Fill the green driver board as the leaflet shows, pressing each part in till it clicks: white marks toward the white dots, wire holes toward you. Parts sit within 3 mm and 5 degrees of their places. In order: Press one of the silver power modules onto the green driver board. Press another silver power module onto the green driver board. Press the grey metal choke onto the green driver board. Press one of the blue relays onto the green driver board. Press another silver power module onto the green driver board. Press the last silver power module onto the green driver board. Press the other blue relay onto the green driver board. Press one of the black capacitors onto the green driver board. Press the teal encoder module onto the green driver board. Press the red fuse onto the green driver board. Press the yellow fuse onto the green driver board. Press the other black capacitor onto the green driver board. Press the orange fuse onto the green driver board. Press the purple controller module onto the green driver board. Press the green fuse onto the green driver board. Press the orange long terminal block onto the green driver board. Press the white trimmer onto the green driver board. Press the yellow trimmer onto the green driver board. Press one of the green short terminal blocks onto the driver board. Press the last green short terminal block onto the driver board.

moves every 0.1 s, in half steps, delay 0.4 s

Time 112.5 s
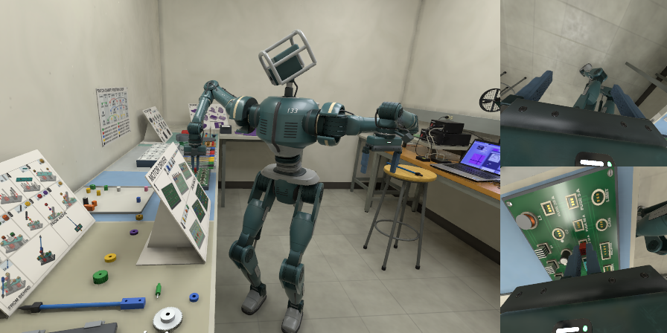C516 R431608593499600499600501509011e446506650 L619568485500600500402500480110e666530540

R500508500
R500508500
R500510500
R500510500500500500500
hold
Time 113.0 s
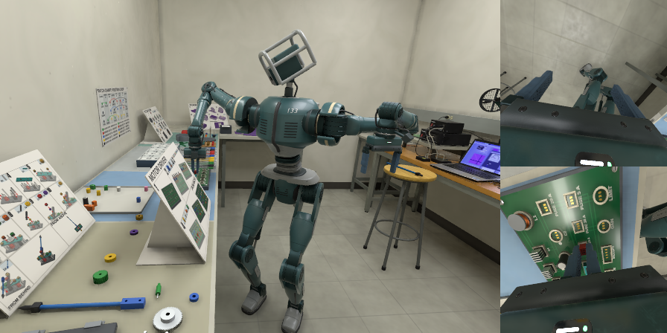C516 R431612592499600499600501510011e444508649 L619568485500600500402500480110e666530540

hold
R500506500
R500502500
R500500500
R500498500
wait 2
R500502500
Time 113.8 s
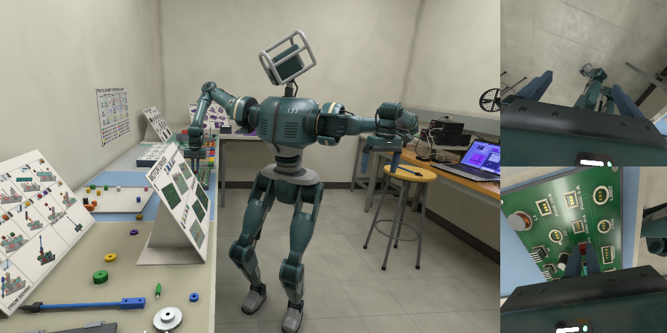C516 R431612592499600499600501510011e443508649 L619568485500600500402500480110e666530540

R500506500
hold
R500504500500500500515
R500502500500500500508
hold
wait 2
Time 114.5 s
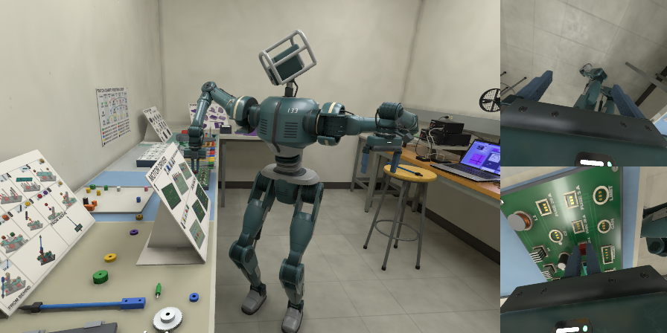C516 R431612592499600499600501510011e443508649 L619568485500600500402500480110e666530540

hold
R500484500
R500470498
R497466490500494500500
R490470477500486500500
R478462456500474498500
R471452433500460498500
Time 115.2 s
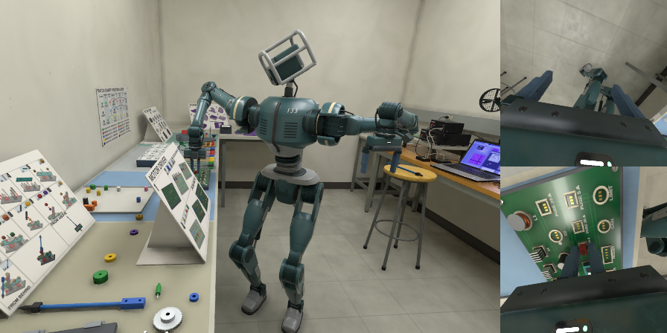C516 R431612592499600499600501510019e444508649 L619568485500600500402500480110e666530540

R463446412500448500500e446550473
R456446399500440500500e432566457
R452448393500436500500e426574440
R454448393500436500500
R454448393500436500500
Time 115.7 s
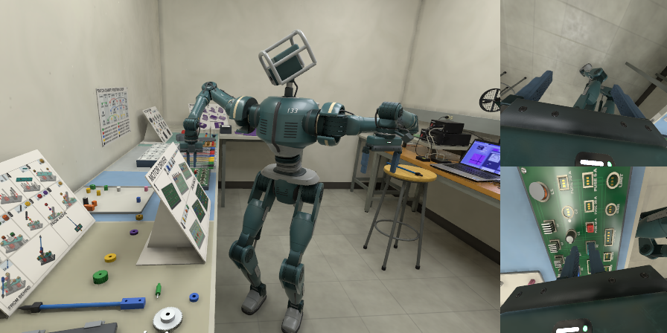C516 R427600583499600499596501529019e442509648 L619568485500600500402500480110e666530540

R452448393500436500500
R453450391500434500500
R453454389500434502500
R451468387500432502500e475546369
R451484387500432502500e485516372
